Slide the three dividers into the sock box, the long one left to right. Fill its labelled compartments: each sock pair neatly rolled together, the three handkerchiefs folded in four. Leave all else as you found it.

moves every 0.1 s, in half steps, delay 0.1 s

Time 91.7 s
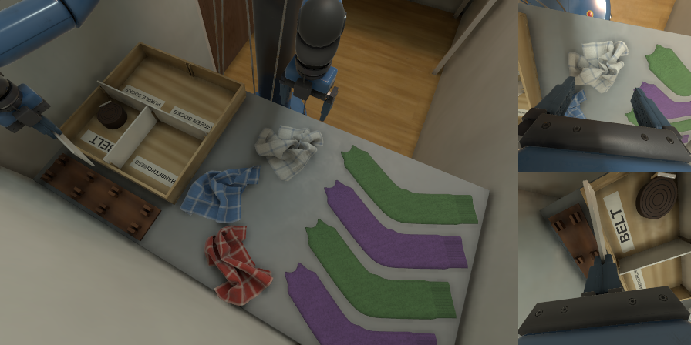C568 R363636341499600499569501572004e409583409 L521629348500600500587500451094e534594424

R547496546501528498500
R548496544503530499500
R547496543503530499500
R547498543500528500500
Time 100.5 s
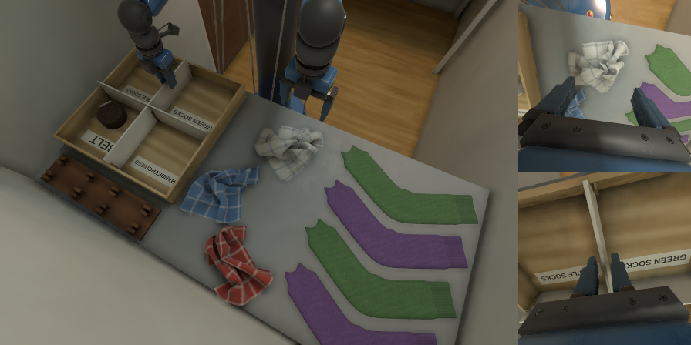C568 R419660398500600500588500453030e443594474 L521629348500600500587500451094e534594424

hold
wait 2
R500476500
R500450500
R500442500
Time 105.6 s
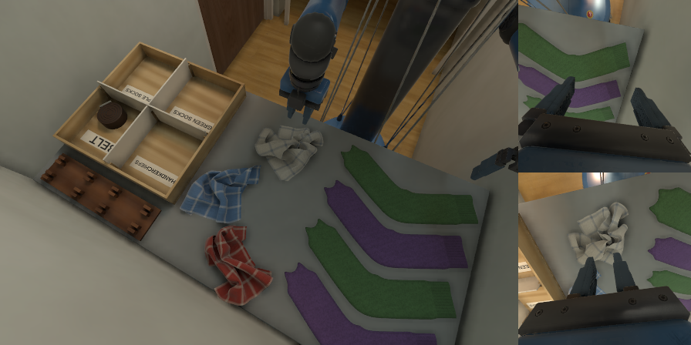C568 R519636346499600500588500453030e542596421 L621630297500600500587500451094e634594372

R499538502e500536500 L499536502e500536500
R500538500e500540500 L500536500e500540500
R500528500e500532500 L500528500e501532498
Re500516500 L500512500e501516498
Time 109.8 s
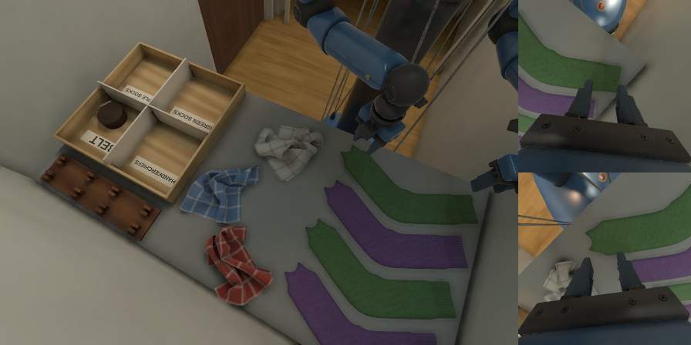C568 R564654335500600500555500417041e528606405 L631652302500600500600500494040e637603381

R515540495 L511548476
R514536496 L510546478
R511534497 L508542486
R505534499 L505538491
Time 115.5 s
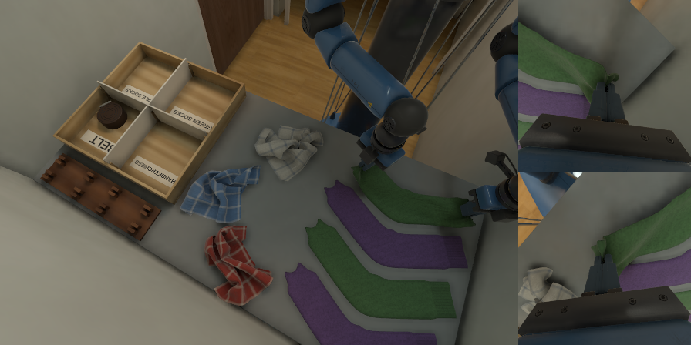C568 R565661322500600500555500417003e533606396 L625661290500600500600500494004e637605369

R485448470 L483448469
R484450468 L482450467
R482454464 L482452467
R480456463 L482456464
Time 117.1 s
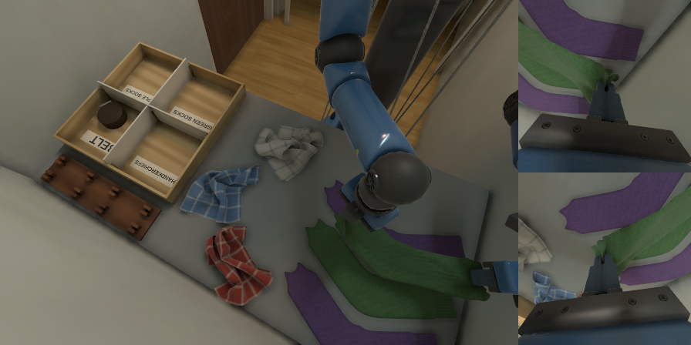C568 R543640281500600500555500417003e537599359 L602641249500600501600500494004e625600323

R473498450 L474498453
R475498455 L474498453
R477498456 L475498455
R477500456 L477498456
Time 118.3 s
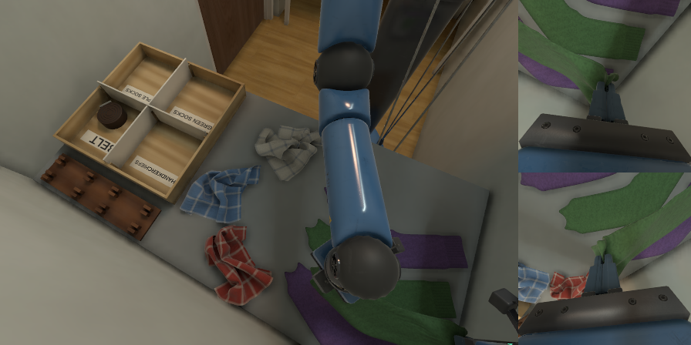C568 R528641253500600500555500417003e532583333 L587641221500600501600500494004e614582296

R489500482 L491502483
L499500495
hold
hold
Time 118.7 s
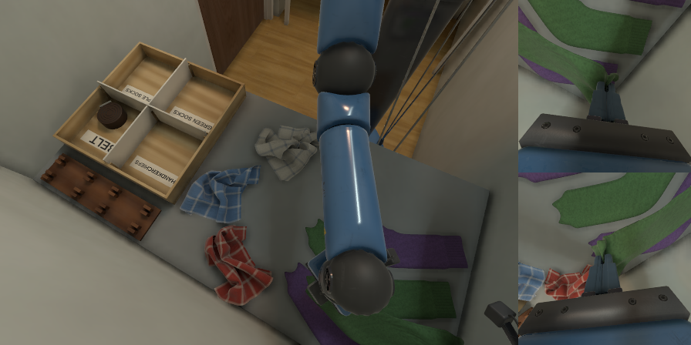C568 R527641251500600500555500417003e531581331 L586642218500600501600500494004e613579293

hold
R500500500
hold
hold
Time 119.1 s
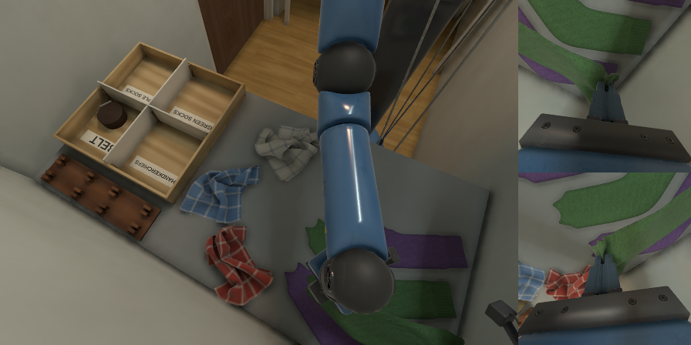C568 R527641251500600500555500417003e531581331 L586642218500600500600500494004e613579293

R503510506 L503510506
R507522511 L506520513
R510528515 L508524514
R509526517 L508522514
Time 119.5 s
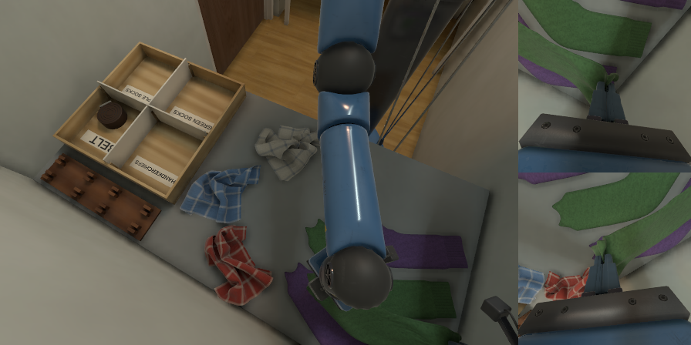C568 R528645253500600500555500417003e532583333 L587645220500600500600500494004e614581295

R509526517 L511526518
R510528519 L510528519
R511528520 L511528520
R514528524 L512526523
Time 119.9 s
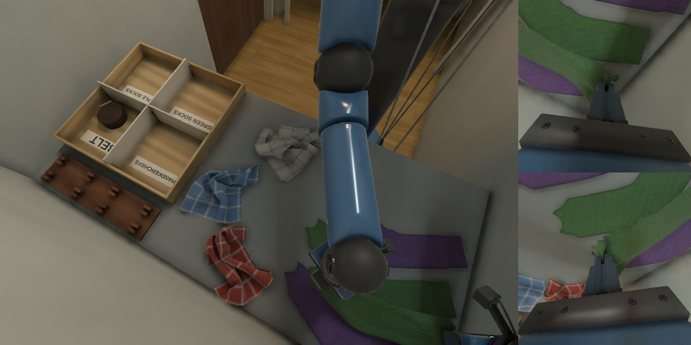C568 R530652257500600500555500417003e533586337 L589651224500600501600500494004e616585299

R515528525 L514528527
R514530527 L514530527
R514528527 L514530527
R514530527 L515530525
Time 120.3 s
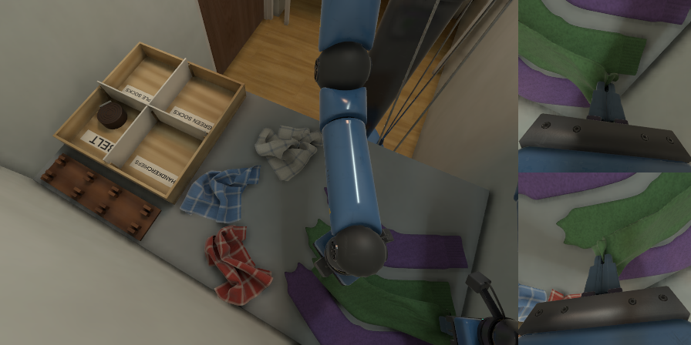C568 R534658263500600500555500417003e534590342 L593658230500600501600500494004e618590305

R514530524 L514530524
R514532524 L514532524
R514532524 L512530523
R512530523 L513530521
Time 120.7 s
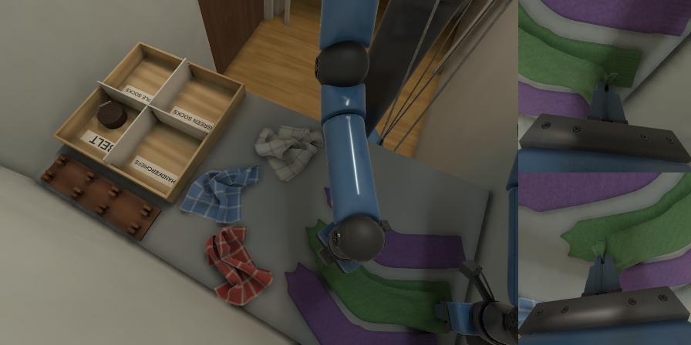C568 R537665268500600500555500417003e535593347 L596665235500600500600500494004e620593310

R510528519 L512528519
R509526517 L509526517
R507522511 L506524513
R506520510 L506520510
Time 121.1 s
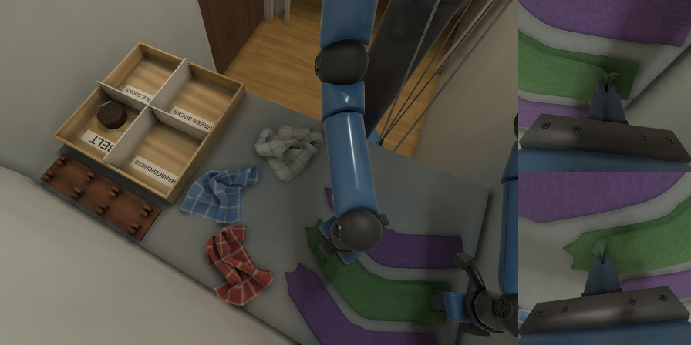C568 R539671271500600500555500417003e536595349 L598671239500600501600500494004e621595313

R504518509 L505516507
R505516507 L505516507
R504512505 L503514506
R502510504 L501510503
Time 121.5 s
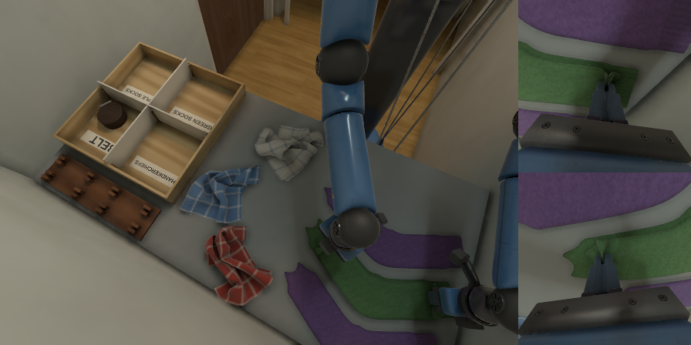C568 R540675273500600500555500417003e536595350 L599675240500600501600500494004e622596314

R499506502 L499506502
R500502500
hold
hold
hold
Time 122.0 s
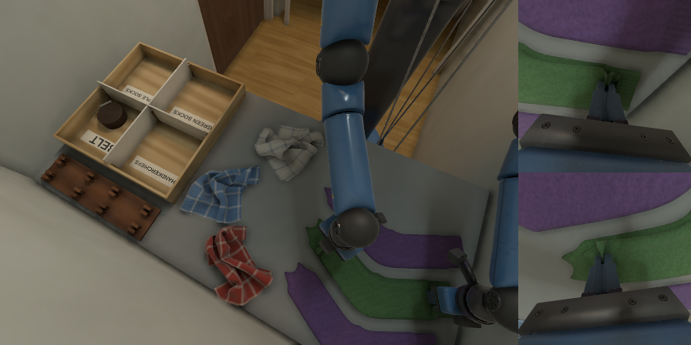C568 R540676273500600500555500417003e536595350 L599676241500600500600500494004e622596314

R500502500 L502502501
R500504500 L502506501
hold
R500500500502500501510 L498502499498500499509
hold
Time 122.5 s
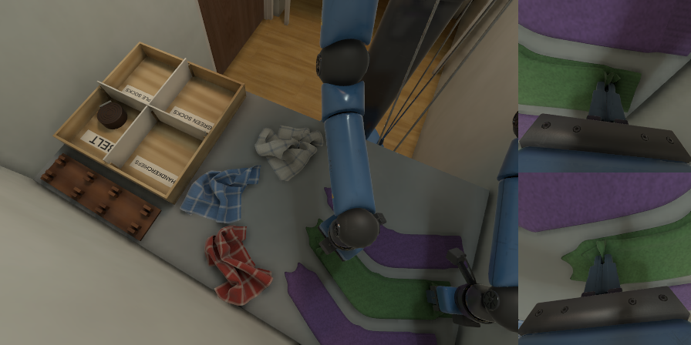C568 R540676273500600500555500417003e536595349 L599676241500600500600500494004e622596314

R499500502500500500500 L500500500
hold
hold
hold
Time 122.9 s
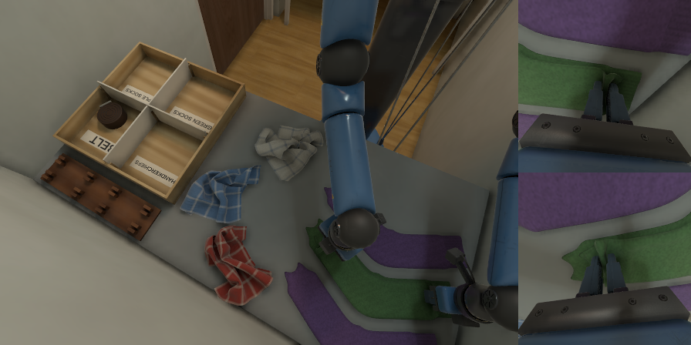C568 R539676273500600500555500417013e536595350 L599676241500600500600500494013e622596314

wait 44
R500500500500500500507 L502500501500500500507
R498500503 L504500500
R497500505500500500514 L507500500500500500514
R496500507 L509500501
R496500507500500500521 L509500501500500500508
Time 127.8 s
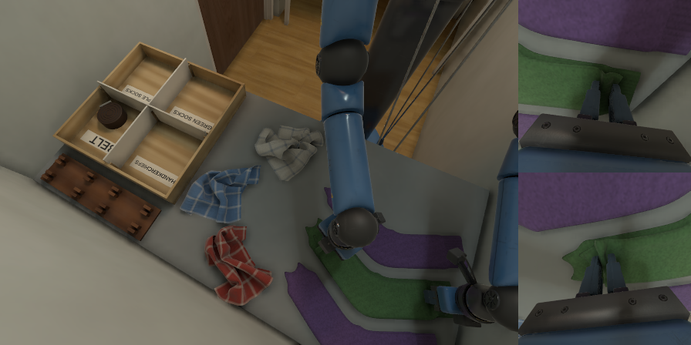C568 R539676274500600500555500417020e536596351 L600676240500600500600500494027e622596314

R496500507 L507500500
R496500507500500500508 L507500500500500500508
R495500509 L510500499
R494500506 L510500499
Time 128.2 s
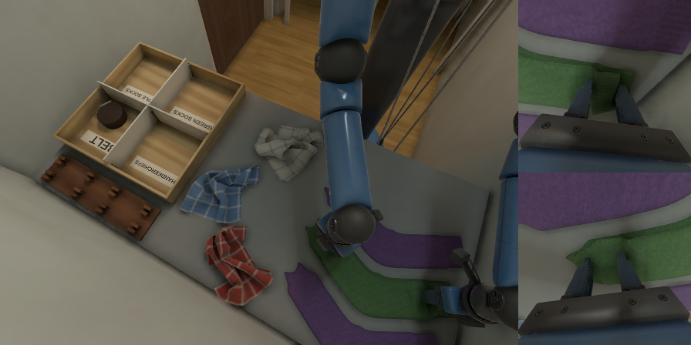C568 R538676275500600500555500417042e536597353 L601676240500600500600500494043e623596315

R496500507 L507500500
R496500507 L507500500
hold
hold
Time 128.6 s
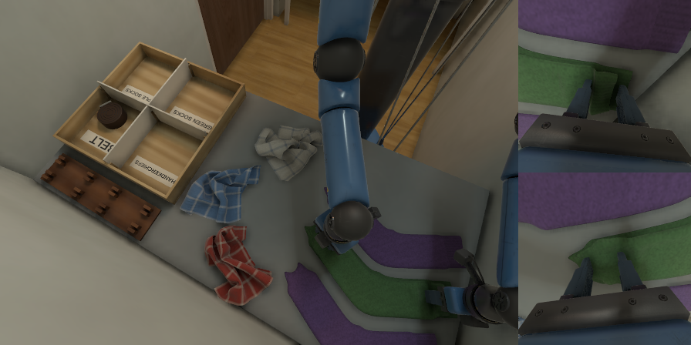C568 R537676277500600500555500417042e535597354 L603676240500600500600500494043e624596315

hold
R499490502 L500486500
R499480502 L500472500
R500476500 L502466501
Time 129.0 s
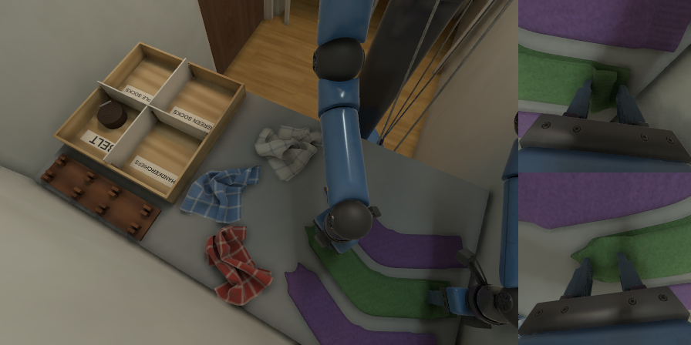C568 R537674277500600500555500417042e535598355 L603674240500600500600500494042e624597316

R500476500 L501464503
R499476502 L498460511
R497478505 L497456521
R496478507 L497452537
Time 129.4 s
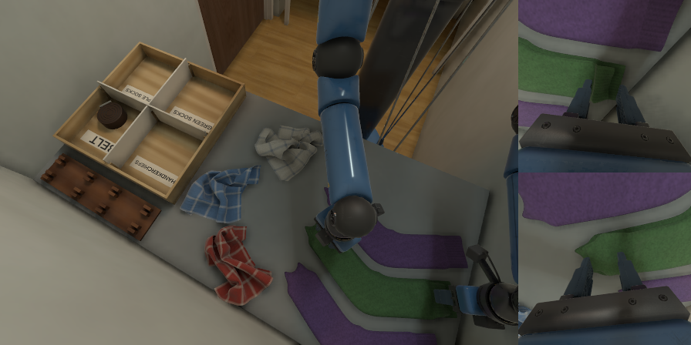C568 R537669277500600500555500417042e535598356 L603665242500600499600500494042e625599319

R494476510 L496448555
R492476514 L497444570
R492480514 L496446574
R495488509 L498466547502500501500
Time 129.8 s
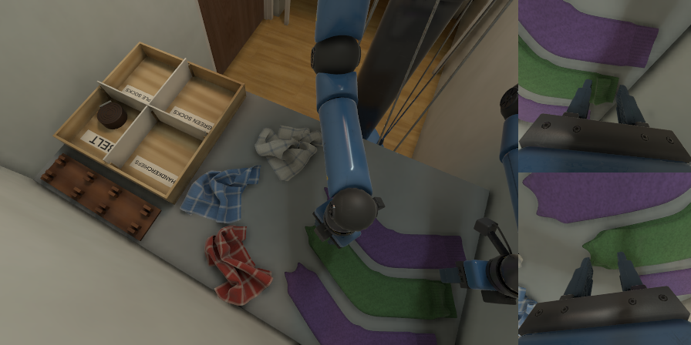C568 R535664280500600500555500417042e535600359 L602653256500600499600500494042e627603332

R498496503 L498488515
hold
L499502497
hold
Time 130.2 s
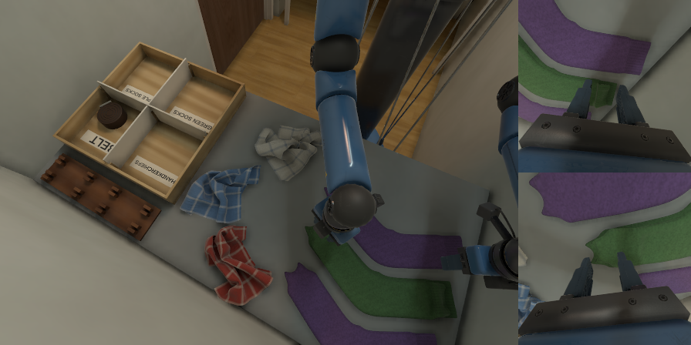C568 R535664280500600500555500417042e534600360 L602651258500600500600500494042e628604333

hold
R499518497
R498540492
R498542492498498499500
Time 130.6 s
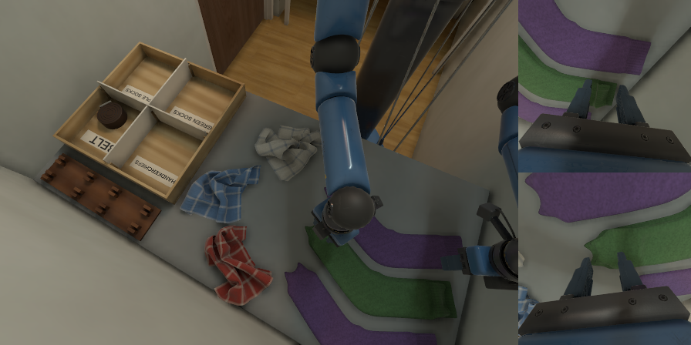C568 R535668280500600501555501417042e534599358 L602651258500600500600500494042e627604333

R500534493
R499528497
R500522500
R500516500
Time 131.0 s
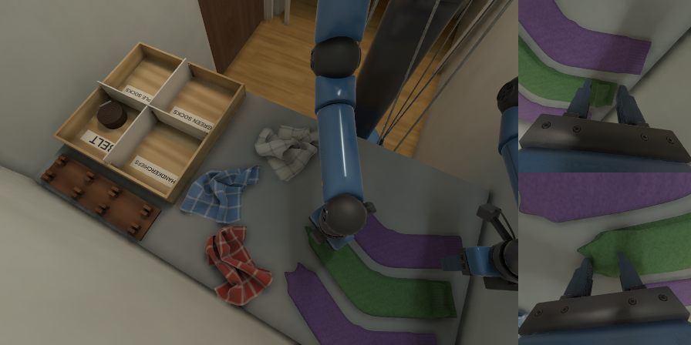C568 R534675279500600500556500417042e534599357 L602651258500600500600500494042e627604333

R500512500
R500506500
hold
hold
hold
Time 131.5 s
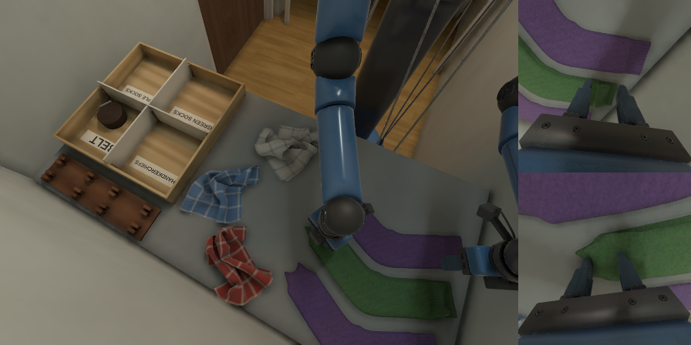C568 R534677279500600500556500417042e534598356 L602651258500600500600500494042e627604333

hold
R500502500
R500504500
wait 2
R500502500500498500490
R504504498 L500500500
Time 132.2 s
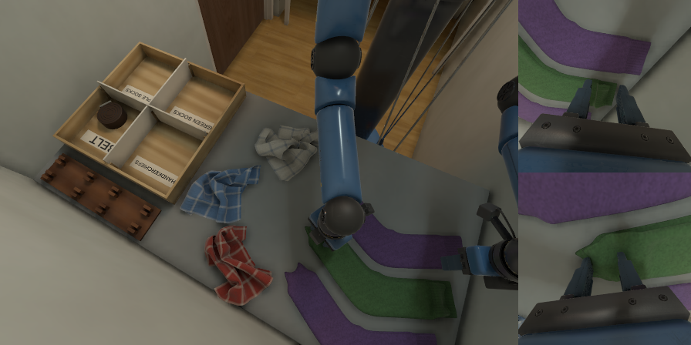C568 R534677278500600499556499417042e534598356 L602651258500600500600500494042e627604333

R506504494502500501490
R507502492
R505504491500500500490
R505504491500500500490
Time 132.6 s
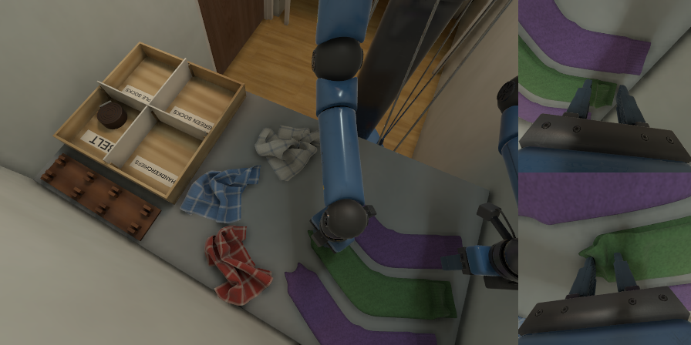C568 R536677277500600500556500417032e535597354 L602651258500600500600500494042e628604333

R507504492500500500490
R507504492
R507504492502500501490
R503504495502500501490
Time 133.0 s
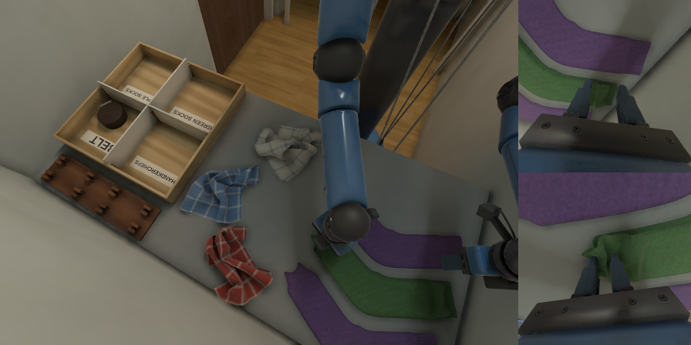C568 R537677275500600500557500417019e535596352 L602651258500600500600500494042e628604333

R501504498500500500491
R499504502500500500494
R498504503500500500495
hold
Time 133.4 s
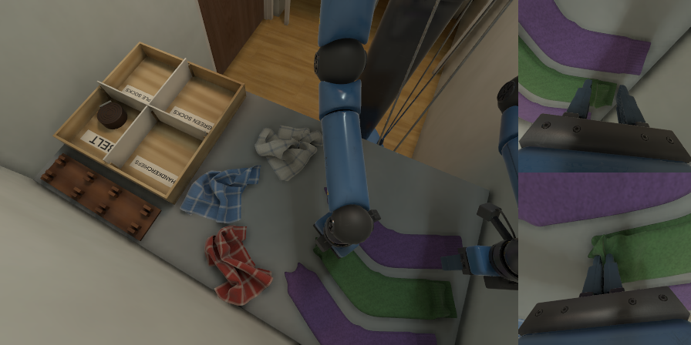C568 R537677275500600499557499418006e535596352 L602651258500600500600500494042e628604333

R499504502
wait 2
L492480498492506502500
L483460493482512503500
L482454492480514502500
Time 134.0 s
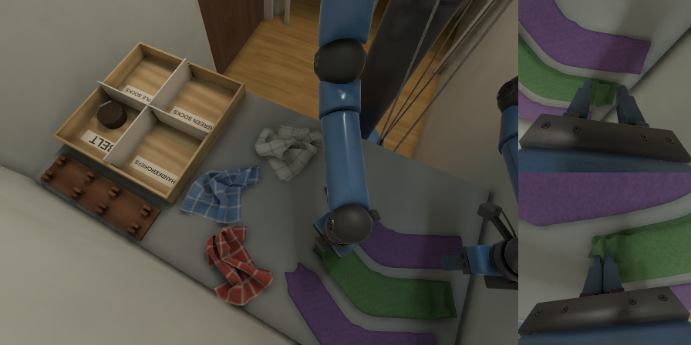C568 R537677274500600499557499418006e535596352 L601648258499600495600501491042e628604335

L481454493482514503500
L481454493481514505500
L482454492479516504500
L482454492480514502500
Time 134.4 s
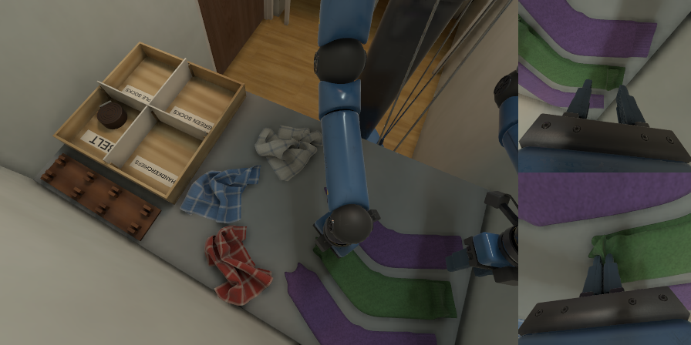C568 R537677274500600499557499418006e535596352 L597638256494598481598502480042e628605339

L482452492482514503500
L482452492481514505500
L481456493482514503500
L489474496489508503500
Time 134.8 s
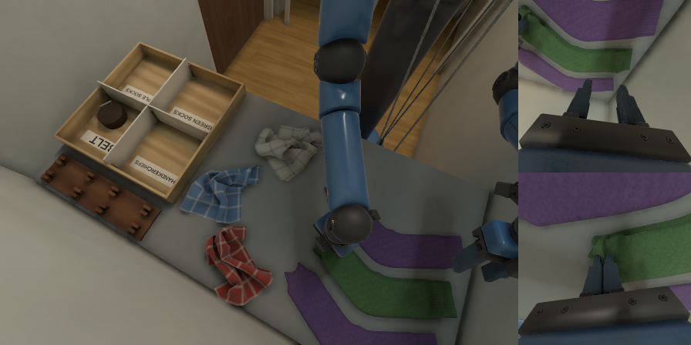C568 R537677275500600499557499418006e535596352 L593627255489594467595500469042e628605341

L497492498
L500500500500500500500
hold
L500502500
L500504500
